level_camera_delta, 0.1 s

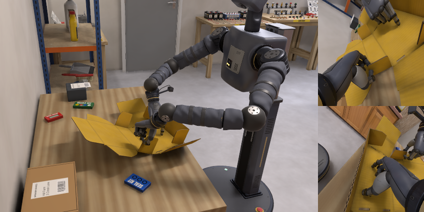R 27 761 1280, 0 100 0, 32 0 -95, 55, tips 14 -2 124, 14 94 126, 6 43 74, -10 40 66, -21 39 59. L -45 710 1058, -28 94 -17, 52 0 -85, 0, tips 18 -37 106, 19 -51 108, 6 -45 62, -10 -42 56, -22 -41 51. Base. Camera 778, 2 45 90, 100 -4 0

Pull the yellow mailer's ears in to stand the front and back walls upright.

R510500510500500500501t501499500i500501500m500500501l500500500 L499500500t502486491i503514489m500501500r499500500l501501501
